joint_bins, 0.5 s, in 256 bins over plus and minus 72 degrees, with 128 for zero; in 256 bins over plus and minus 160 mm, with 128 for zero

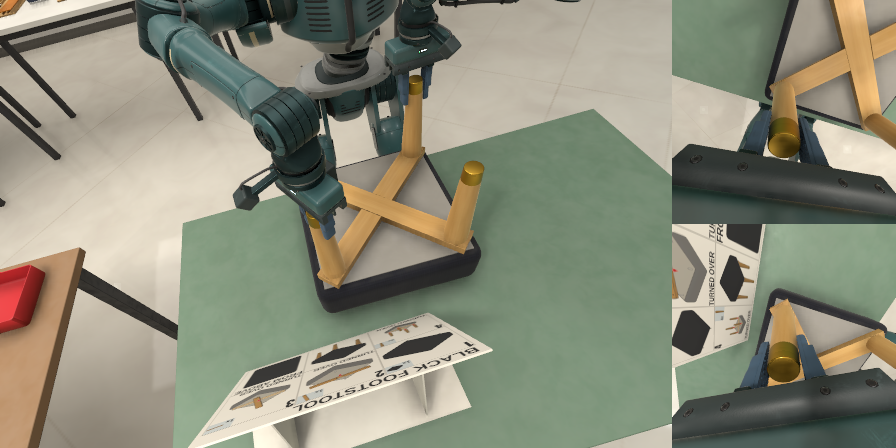R joints 110 19 -118 58 -63 83 91, 598 -171 302, 0 0 -100, -86 -52 0, 34. L joints 93 33 -79 123 -81 99 -82, 336 86 304, 0 0 -100, 11 -99 0, 34. Torso joints 391. Base. Camera 928 -148 752, -58 1 -81, 21 97 -14

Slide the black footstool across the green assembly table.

128 128 128 128 128 128 128 0 128 128 128 128 128 128 128 0 128 128 136 128
